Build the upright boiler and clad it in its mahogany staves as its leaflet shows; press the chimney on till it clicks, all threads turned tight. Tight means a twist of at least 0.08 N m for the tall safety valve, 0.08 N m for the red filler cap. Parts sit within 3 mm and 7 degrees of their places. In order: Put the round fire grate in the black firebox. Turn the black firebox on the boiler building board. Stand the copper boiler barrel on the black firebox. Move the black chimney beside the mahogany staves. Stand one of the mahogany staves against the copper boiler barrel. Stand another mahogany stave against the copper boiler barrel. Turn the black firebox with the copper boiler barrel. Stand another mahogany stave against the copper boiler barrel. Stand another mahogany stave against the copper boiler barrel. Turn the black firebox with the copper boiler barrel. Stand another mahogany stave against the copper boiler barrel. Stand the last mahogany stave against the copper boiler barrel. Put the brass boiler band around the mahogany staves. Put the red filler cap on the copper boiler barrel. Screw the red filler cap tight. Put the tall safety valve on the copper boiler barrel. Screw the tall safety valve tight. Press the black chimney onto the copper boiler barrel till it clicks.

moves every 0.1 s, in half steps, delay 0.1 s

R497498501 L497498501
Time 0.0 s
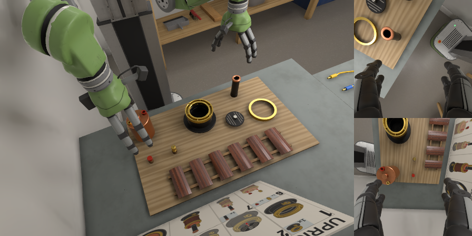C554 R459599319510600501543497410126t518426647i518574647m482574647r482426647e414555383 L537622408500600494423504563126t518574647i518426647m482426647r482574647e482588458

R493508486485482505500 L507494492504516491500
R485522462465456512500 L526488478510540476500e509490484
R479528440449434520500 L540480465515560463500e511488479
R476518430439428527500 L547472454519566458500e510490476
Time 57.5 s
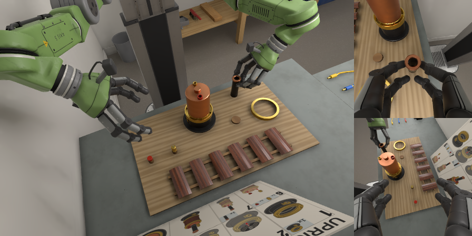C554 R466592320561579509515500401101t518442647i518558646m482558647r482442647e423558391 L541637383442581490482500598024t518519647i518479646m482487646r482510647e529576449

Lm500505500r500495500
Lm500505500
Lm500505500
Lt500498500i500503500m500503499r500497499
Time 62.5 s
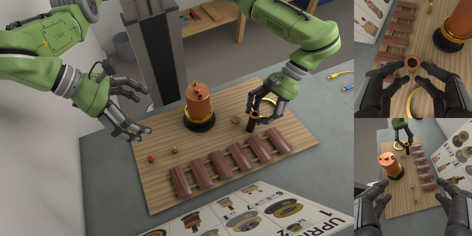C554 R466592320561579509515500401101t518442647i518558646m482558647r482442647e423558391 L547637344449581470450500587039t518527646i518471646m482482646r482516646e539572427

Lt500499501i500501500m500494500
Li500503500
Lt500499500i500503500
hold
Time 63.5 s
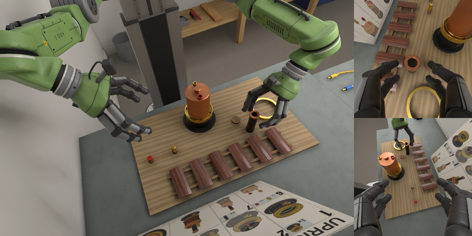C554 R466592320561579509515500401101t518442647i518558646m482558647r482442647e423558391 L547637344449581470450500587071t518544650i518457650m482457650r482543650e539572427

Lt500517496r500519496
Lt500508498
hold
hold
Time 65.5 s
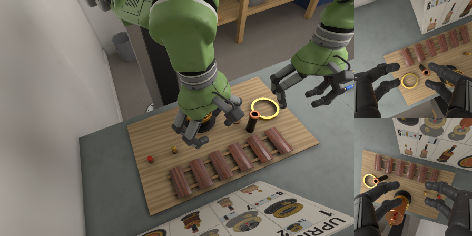C554 R510594307508600497415506448048t518468632i518532631m482532631r482468631e463535372 L562601327493599488401492491051t518535636i518468632m482467632r482533632e537540405

R533500492504528510500 L508462480518460492500t500498498i500501500m500501500r500499500
R520498497503518508500 L503472488511474494500t500498502i500505499m500505499r500495499
R507496503500510504500 L499486497t500501502i500500499m500500499r500500499
L497492501501496498500t500500499i500499500m500499500
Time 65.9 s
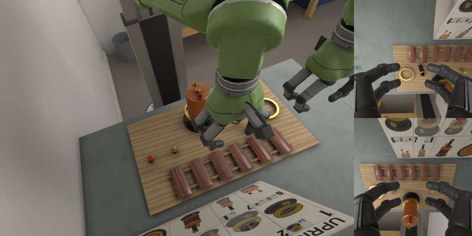C554 R516595304500600500407500464048t518468632i518532631m482532631r482468631e470526368 L564595323499600500406499467048t518533634i518469631m482468631r482531631e538530397

Lt500499496r500502500
hold
hold
hold
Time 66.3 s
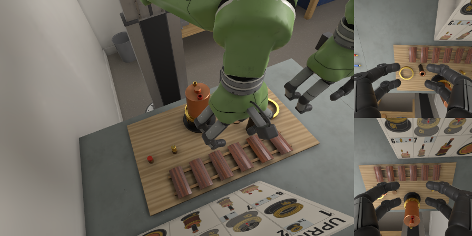C554 R517594305500600500406500465049t518468632i518532631m482532631r482468631e471525367 L564594322500600500406500465048t518532632i518468631m482468631r482532631e538529396

hold
L496498505
hold
hold
R493500506 L496502505
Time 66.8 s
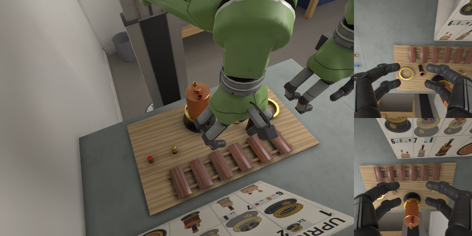C554 R517594304500600500406500465049t518468632i518532631m482532631r482468631e471525367 L564594322500600500406500465048t518532631i518468631m482468631r482532631e538529396

R493508506e500512496 L496510505e502516494
R495520507e499524497 L496522505e501528496
R494534509e499538497 L498534506e501538496
R495542507e499544497 L499542504e502542494
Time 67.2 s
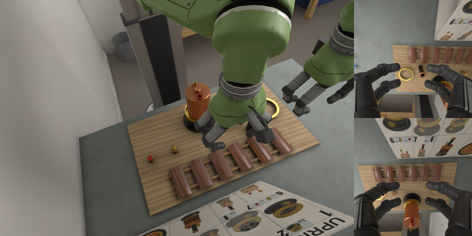C554 R517599304500600500406500465049t518468632i518532631m482532631r482468631e471529367 L564598322500600500406500465048t518532631i518468631m482468631r482532631e538534396

R495554507e499552497 L499554504e502550494
R495554507e499556497 L497554503e502552494
R495550507e499554497 L496550505e501550496
R493544506e499550497 L496544505e501548496
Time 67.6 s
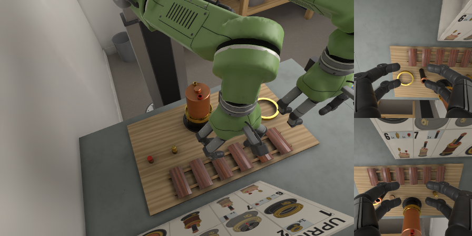C554 R517609304500600500406500465049t518468632i518532631m482532631r482468631e471537367 L564609322500600500406500465048t518532631i518468631m482468631r482532631e538542396

R493546508e499550497 L498546506e501548496
R494542509e499548497 L498542506e502544494
R494542509e499546497 L498540506e502542494
R495536507e499542497 L497536503e502538494
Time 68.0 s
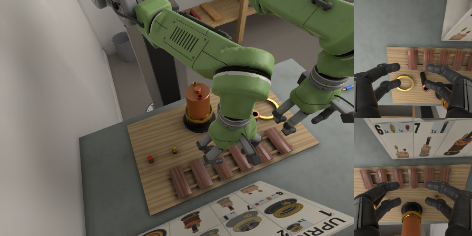C554 R517618304500600500406500465049t518468632i518532631m482532631r482468631e471547367 L564618322500600500406500465048t518532631i518468631m482468631r482532631e538552396

R493536506e499540497 L497536503e502538494
R495536507e499540497 L497538503e502538494
R495536507e499540497 L498536506e501538496
R495540507e499542497 L498538506e501538496
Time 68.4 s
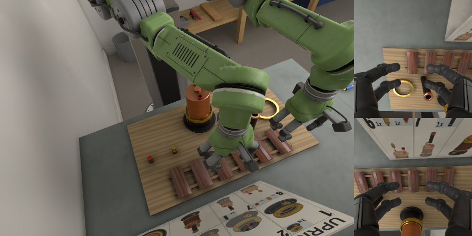C554 R517626304500600500406500465049t518468632i518532631m482532631r482468631e471555367 L564626322500600500406500465048t518532631i518468631m482468631r482532631e538560396

R493536506e499542497 L498536506e501538496
R493534506e499538497 L497534503e502536494
R495534507e499538497 L497534503e502536494
R495534507e499538497 L497534503e502536494
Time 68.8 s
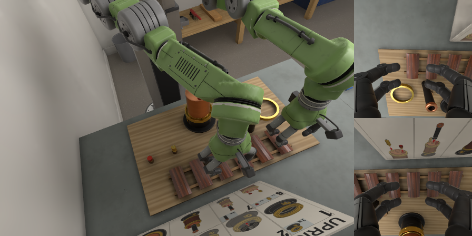C554 R517635304500600500406500465049t518468632i518532631m482532631r482468631e471565367 L564635322500600500406500465048t518532631i518468631m482468631r482532631e538570396

R495530507e499536497 L499530504e501534496
R495518507e501530498 L499520504e502528494
R495508507e501518498 Le501514496
L496500505
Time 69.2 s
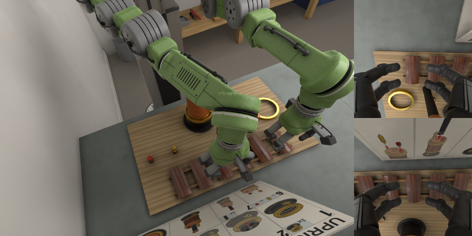C554 R517640304500600500406500465049t518468632i518532631m482532631r482468631e471570367 L564640322500600500406500465048t518532631i518468631m482468631r482532631e538575396

hold
hold
hold
R493512508e496520499 L499512504e501514496
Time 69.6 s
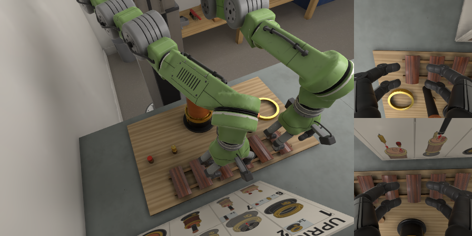C554 R517640304500600500406500465049t518468632i518532631m482532631r482468631e471571367 L564640322500600500406500465048t518532631i518468631m482468631r482532631e538576396

R490526509e497520503 L498526506e501536498
R489544511503500499500 L497544507
R490548509 L497550507
R492546510 L497544507
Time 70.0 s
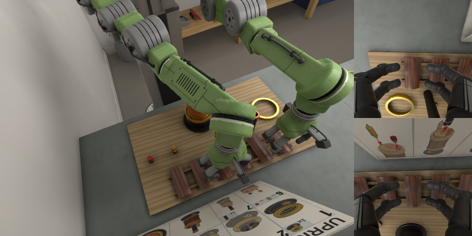C554 R516646305500600501406500465049t518468632i518532631m482532631r482468631e470574367 L564646323500600500406500465048t518532631i518468631m482468631r482532631e538581396

R493530506 L498530506
R495514507 L499514504
R495506507 L498508506
R495504507
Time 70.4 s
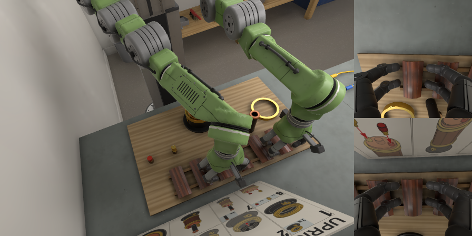C554 R516652305500600501406500465049t518468632i518532631m482532631r482468631e470578367 L564652323500600500406500465048t518532631i518468631m482468631r482532631e538585397

Re497524503 Le501536498
Re497522503
hold
hold
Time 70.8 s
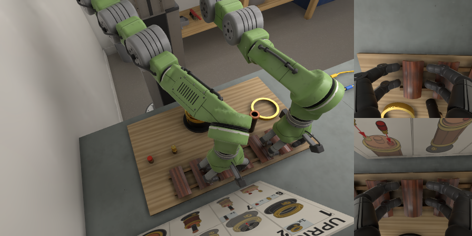C554 R516652305500600500406500465048t518468632i518532631m482532631r482468631e470580367 L564652323500600500406500465048t518532631i518468631m482468631r482532631e538590397

Rt500502499i500497500m500497499r500502499 Lt500498499i500502499m500502499r500497499
Rt500505499i500495500m500495499r500505499 Lt500495499i500504499m500505499r500495499
Rm500495500 Lr500495500
Rt500504500i500495500m500495500r500505500 Lt500496500i500505500m500505500r500495500
Rt500505500i500495500m500495500r500505500 Lt500495500i500505500m500505500r500495500
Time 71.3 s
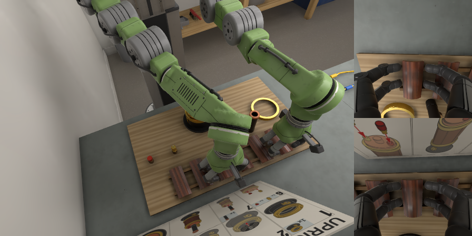C554 R516652305500600501406500465041t518472631i518529631m482529630r482471630e470581367 L564652323500600500406500465041t518528630i518471630m482471631r482528630e538590397

Ri500495500m500495500r500505500 Li500505500m500505500r500495500
R495498507t500499499i500498499m500499499r500501499 Lt500501500i500501500m500501500r500499500
Rt500501499i500495498m500495498r500504498 Lt500500499i500503499m500503499r500497499
Rt500501499i500495498r500504498 Lt500499498i500504498m500505498r500496498
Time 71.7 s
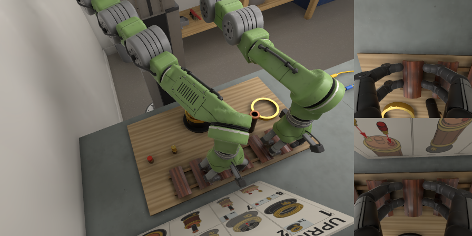C554 R516652305500600501406500465035t518474630i518525630m482525630r482475630e470581367 L564652323500600500406500465035t518526631i518475631m482475631r482525631e538590397

Lt500498499
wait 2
R496496505 L497496503
R496492505 L497492503
R496480505 L497478501
R495464507 L499462504
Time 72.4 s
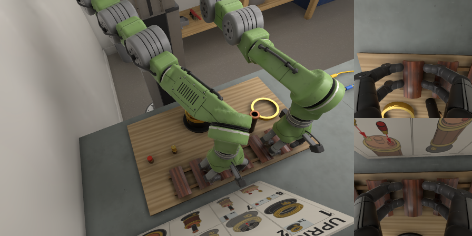C554 R516652305500600501406500465035t518474630i518525630m482525630r482475630e470580367 L564652323500600500406500465035t518526630i518475630m482475630r482525630e538590397

R493446508498500499500e493496506 L499440504498502499500e501480496
R489434511497498497500 L495428507497502501500
R480430511496494490500e476526516 L485422511489508506500e503480497
R470432516492488484500 L476426516483514510500
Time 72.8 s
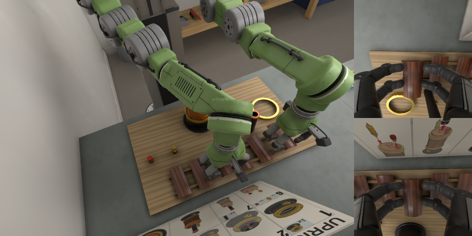C554 R515642305501600499406501465035t518474630i518525630m482524630r482475630e468580369 L564641323500600499406499466035t518526630i518475630m482475630r482525630e538586397

R458438520488482476500 L467438523472524515500
R447446524484478470500 L458450528466530521500
R438452526480472464500 L452456534460536525500
R426454528477468456500 L445458536454540529500e503542572
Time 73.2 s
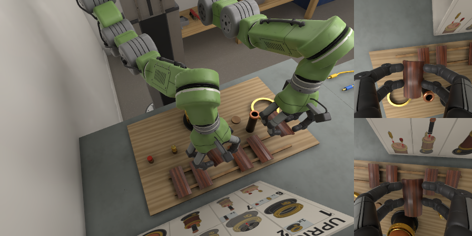C554 R507628309522597490414514451035t518474630i518524630m482524630r482475630e453596379 L556627327486597479403483485035t518526630i518475630m482475630r482525630e537593411

R418456532473462448500 L441458539449544531500
R419458536471460445500 L439458540446548532500
R425464541471458445500 L439462540445548534500
R437474550471458445500 L441472539445548534500
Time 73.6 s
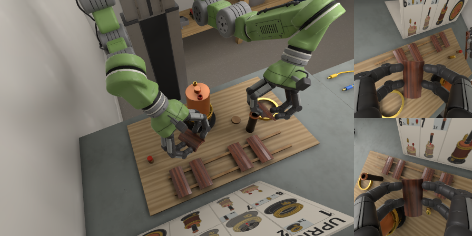C554 R493618316558580481438528427035t518474630i518524630m482524630r482475630e433612391 L543618334458579455409466525035t518526630i518475630m482475630r482525630e537603426

R451484558469458442500 L447484541445548534500
R466494568469458442500 L450496544443548533500
R479502573471458443500e464568561 L453506548445548536500e500530522
R487508579471460445500 L453512548445548536500
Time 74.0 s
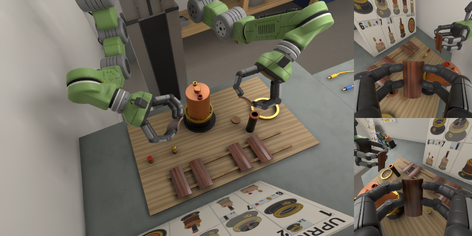C554 R484615329587547488473527407034t518474630i518524630m482524630r482475630e423625404 L531614342427547450433466566035t518526630i518475630m482475630r482525630e536612435

R495512578472462446500e489532532 L453512546446546532500e501546507
R501512572475466451500 L452512543449544529500
R509512564479470457500 L455510538455538527500
R515510554482476465500t500502499i500497499 L455510531465530523500
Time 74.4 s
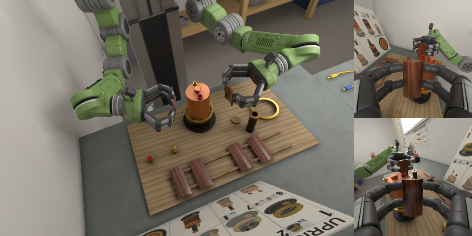C554 R484616344599514506504512401034t518474630i518524630m482524630r482475630e421633414 L521615352407513465463484592035t518526630i518475630m482475630r482525630e535619436

R520506541487482473500 L456508523474524517500
R522504531492486482500 L460506518482518512500
R519504523494490489500 L469502513488512508500
R514502514496494494500 L479502509492506503500
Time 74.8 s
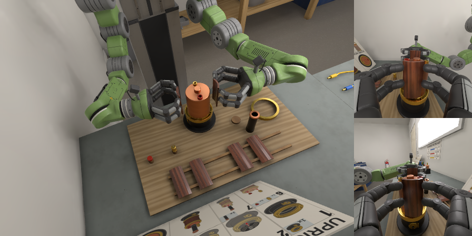C554 R488617352599499517517502401034t518474630i518524630m482524630r482475630e421635416 L513616356403498478478497597035t518526630i518475630m482475630r482525630e534621436

R509502510 L487500506495504502500
R504500506499498497500
L497498503
R499498502500500500500
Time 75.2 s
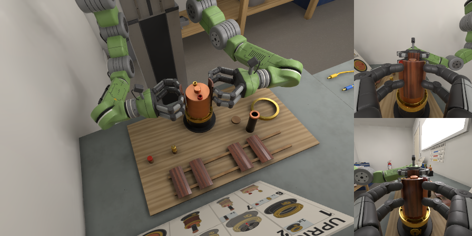C554 R490617354598496520520499402034t518474630i518524630m482525630r482475630e422635417 L510617357402495481481500598035t518526630i518475630m482475630r482525630e533622436

hold
hold
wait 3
L502500501
hold
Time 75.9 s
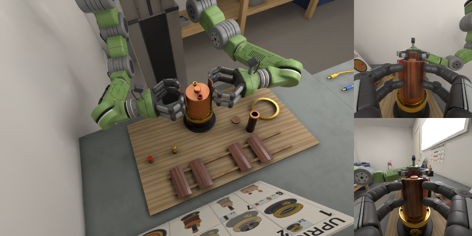C554 R490617354598496520520499402034t518474630i518524630m482525630r482475630e422635417 L510617357402495481481500598035t518526630i518475630m482475630r482525630e532622436

hold
hold
R499504502499498497500 L501502503502498501500
R500510500495496496500 L502508501506498502500
R498514499493496495500 L504514500507496505500
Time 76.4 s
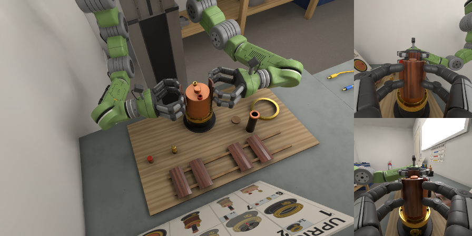C554 R490618354598495520520499402034t518474630i518524630m482525630r482475630e422636416 L511617357402495480480499598035t518526630i518475630m482475630r482525630e533622436

R498516499494496493500 L504516500509494506500
R499516502494494493500 L504516500509494506500
R501514503495494496500 L504514500507496505500
R501508503496498499500 L502510501505498504500
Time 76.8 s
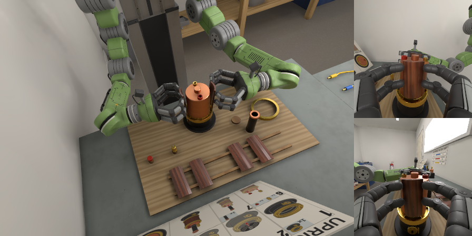C554 R490621354597492524524493403034t518474630i518524630m482525630r482475630e422636415 L512621357403493477477492597035t518526630i518475630m482475630r482525630e532624437

R501506503 L497506501
R503504503500502500500 L496504500
R502504505500504500500 L496504500500502500500
R500502504500506500500 L498504499501506498500
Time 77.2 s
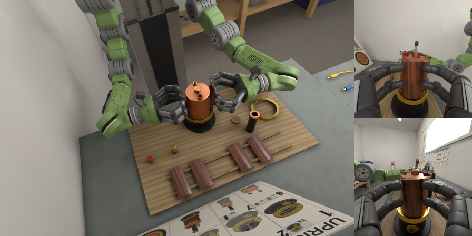C554 R491622354597492524524492403034t518474630i518524630m482525630r482475630e422637415 L512622356403492476477491597035t518526630i518475630m482475630r482525630e532624437

R498502506500510500500 L499502497501508498500
R498502506500510500500 L500500496498510499500
R500500506500508500500 L501500498498510499500
R501500503504504501500 L499502502496506499500
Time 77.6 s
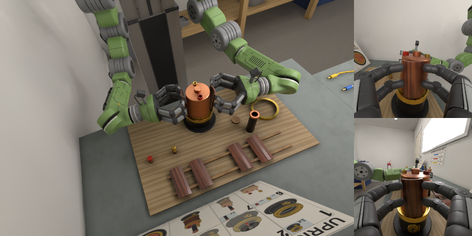C554 R491623355598492519518492402034t518474630i518524630m482525630r482475630e422637419 L512623356402492481482491598035t518526630i518475630m482475630r482525630e534623434

R501502498506500502500 L498504506495502496500
R501504496507498505500 L497506507493498495500
R503506497507496505500 L497506507492496493500
R503504497506496507500 L497508507494494493500
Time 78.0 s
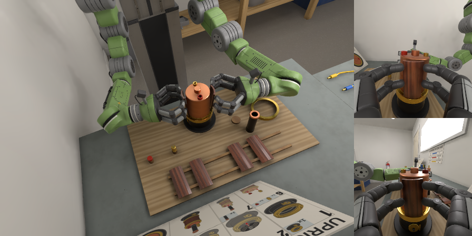C554 R491624354598494518517497402034t518474630i518524630m482525630r482475630e422637419 L511624356402494483484495599035t518526630i518476630m482475630r482525630e534623434

R501504496506496507500 L498504506494494493500t500498499i500502500r500495498
hold
hold
hold
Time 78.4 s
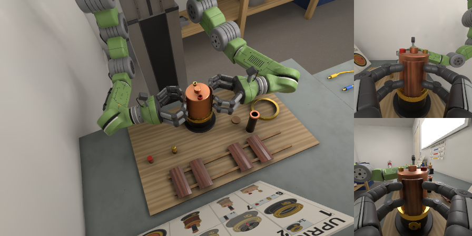C554 R492625353598496520520501402034t518474630i518524630m482525630r482475630e422637417 L511625357402497481481499598035t518526630i518475630m482475631r482525630e533624435

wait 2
Rt500501499i500498499m500498499r500502499 Lt500499500i500501500m500502499r500497499
Rt500499500i500499500m500499500r500501500 Lt500501500i500501500m500500499r500499500
Ri500501500m500501500r500499500 Li500499500m500499500r500501500
Rt500498500i500502500m500502500r500498500 Lt500502500i500498500m500498500r500502500
Rt500497500i500503500m500503500r500497500 Lt500503500i500497500m500497500r500503500
Rt500495500i500506500m500506500r500495500 Lt500505500i500494500m500494500r500506500
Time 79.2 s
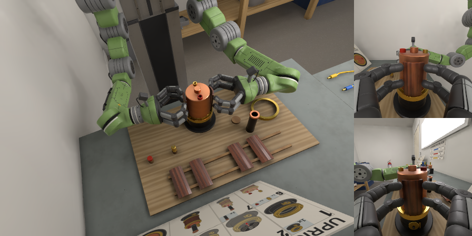C554 R492625353598497520520501402038t518472630i518526630m482526630r482473630e422637417 L511625357402497480481499598038t518528630i518474630m482473631r482527631e533624435

hold
hold
Rr500498500 Lt500501501
Lt500500501
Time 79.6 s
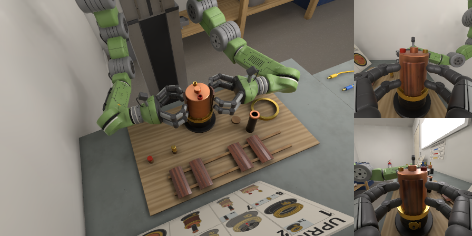C554 R492625353598497520520501402047t518468630i518531630m482531630r482469630e422637417 L511625357402497480481499598047t518532630i518469630m482469631r482531631e533624435

hold
hold
Lt500496500i500505500m500505500r500495500
hold
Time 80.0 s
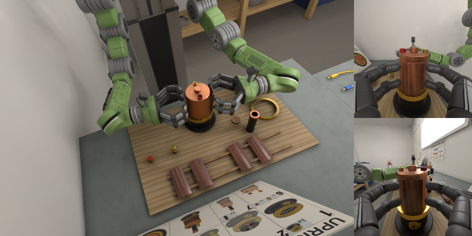C554 R492625353598497520520501402047t518468630i518531630m482531630r482469630e422637417 L511625357402497481481499598047t518532631i518469630m482469631r482531631e533624435

Lm500505500r500495500
Lt500495500i500505500m500505500r500495500
Li500505500m500505500r500495500
Li500505500m500505500r500495500
